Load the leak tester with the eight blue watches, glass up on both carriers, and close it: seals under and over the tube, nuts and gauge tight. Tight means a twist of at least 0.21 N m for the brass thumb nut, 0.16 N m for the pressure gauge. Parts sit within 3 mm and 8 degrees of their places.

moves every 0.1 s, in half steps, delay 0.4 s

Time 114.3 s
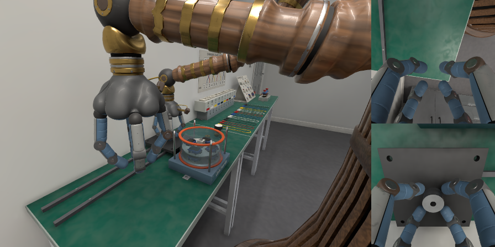C520 R477587442500600500402500479048t500466679i534500679m500534679r466500679e570479412 L471550327500600500593500538039t500529679i529500679m500471679r471500678e567491287

Rt500521486i469500480m500469480r530500480
Rt500519488i472500483m500472483r528500483
Rt500517490i475500486m500475486r525500486
R503496500m500475486
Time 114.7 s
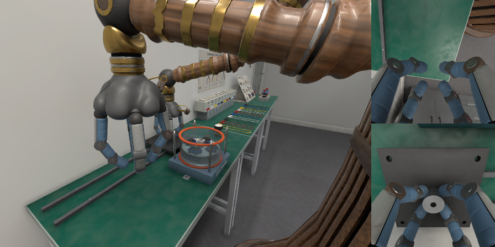C520 R477587442500600500402500479035t500473679i528500679m500528679r473500679e570479412 L471550327500600500593500538039t500529679i529500679m500471679r471500678e567491287

hold
R503488500
R503474500
R500444500t500520489i472501483m500472483r528500483
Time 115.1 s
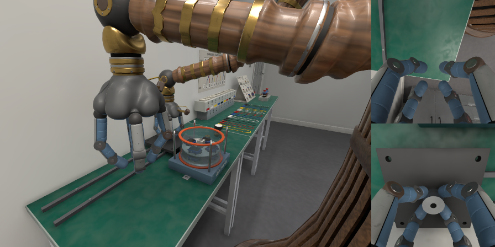C520 R477588442500600500402500479034t500474678i527500678m500527678r474500678e570479412 L471550327500600500593500538039t500529679i529500679m500471679r471500678e567491287

R501412499t500522487i468501480m500468480r532499480
R504384496t500524485i465501477m500465477r535499477
R507372493
R517374480
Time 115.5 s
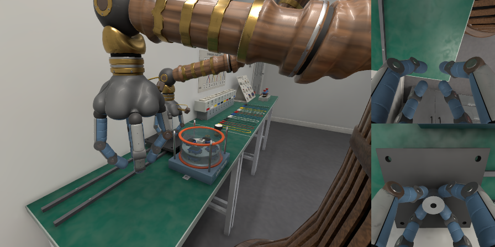C520 R477584443500600500402500479034t500474678i527499678m500527678r474500678e571480411 L471550327500600500593500538039t500529679i529500679m500471679r471500678e567491287

R530384465500500497500r535500477
R547406445
R563432424
R574458410
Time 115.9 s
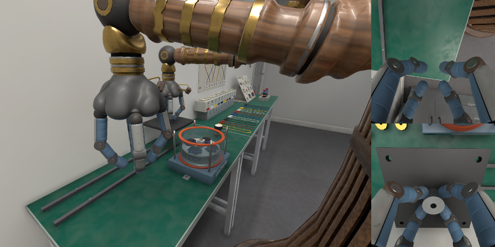C520 R479556440499600500402499479033t500474678i527500678m499527678r474500678e579484408 L471550327500600500593500538039t500529679i529500679m500471679r471500678e567491287

R580482404
R581496403
R580502404
R573510414
